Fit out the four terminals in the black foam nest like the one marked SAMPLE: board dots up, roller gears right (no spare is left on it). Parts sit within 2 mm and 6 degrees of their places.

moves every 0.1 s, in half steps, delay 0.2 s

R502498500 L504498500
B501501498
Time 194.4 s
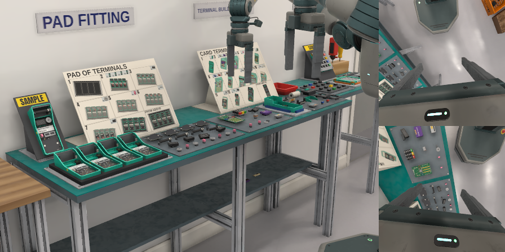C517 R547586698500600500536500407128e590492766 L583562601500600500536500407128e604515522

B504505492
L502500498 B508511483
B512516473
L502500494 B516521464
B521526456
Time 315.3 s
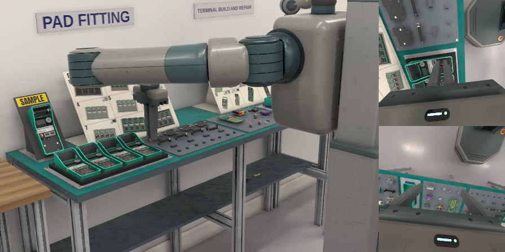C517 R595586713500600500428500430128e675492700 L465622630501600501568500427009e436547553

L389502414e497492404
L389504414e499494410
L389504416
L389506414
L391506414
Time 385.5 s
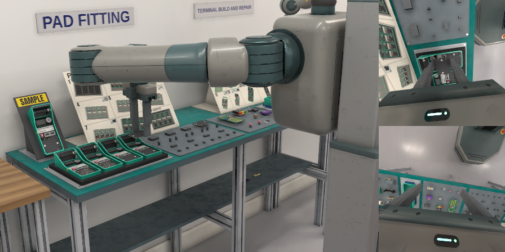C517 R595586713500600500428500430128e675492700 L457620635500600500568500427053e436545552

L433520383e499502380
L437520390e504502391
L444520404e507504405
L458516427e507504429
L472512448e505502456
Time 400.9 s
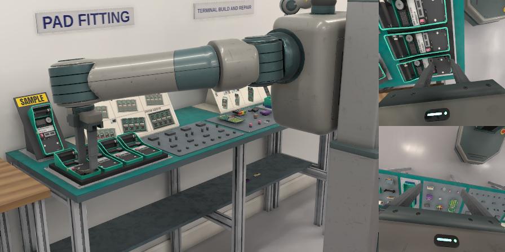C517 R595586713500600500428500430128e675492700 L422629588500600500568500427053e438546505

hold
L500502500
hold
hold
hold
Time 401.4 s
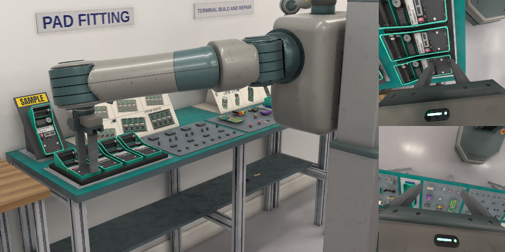C517 R595586713500600500428500430128e675492700 L422631588500600500568500427053e438547505

hold
L502498498502500500510
L502498498502500500508
hold
L502498500500500500500
L502488500
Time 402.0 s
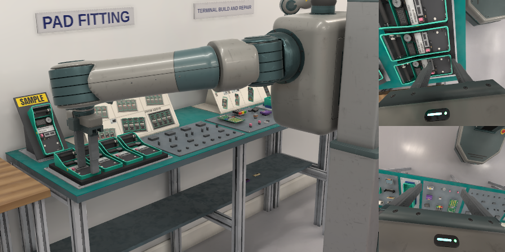C517 R595586713500600500428500430128e675492700 L422631588500600500568500427062e438548505

L502470500
L502450494
L500436480
L499424464
L498414450
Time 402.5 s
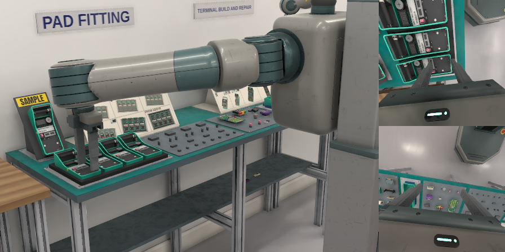C517 R595586713500600500428500430128e675492700 L422628588500600500568500427061e438546505

L500410444
L500414442
L500430450
L499448462
L500468474
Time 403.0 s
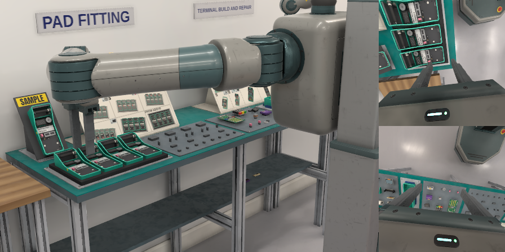C517 R595586713500600500428500430128e675492700 L422611579500600501568501427061e441541495

hold
hold
hold
hold
hold
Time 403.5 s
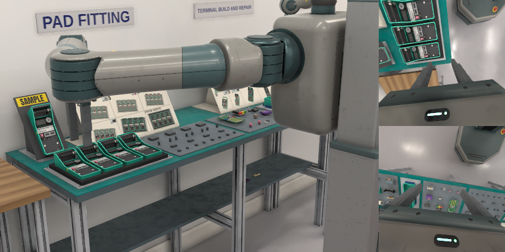C517 R595586713500600500428500430128e675492700 L422605574500600500568500427061e443540491

hold
hold
hold
hold
hold
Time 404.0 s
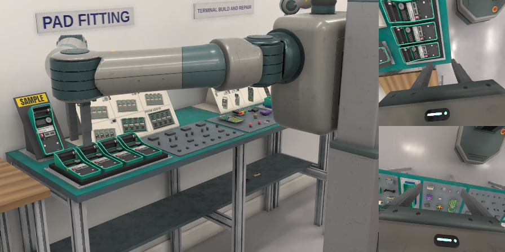C517 R595586713500600500428500430128e675492700 L422605574500600500568500427061e443540491

hold
hold
hold
hold
hold
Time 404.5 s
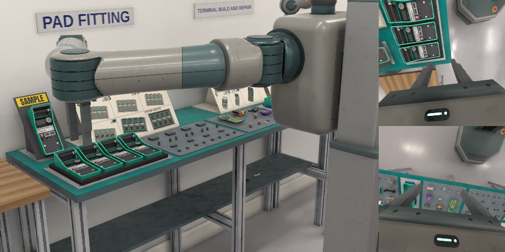C517 R595586713500600500428500430128e675492700 L422605574500600500568500427061e443540491

done
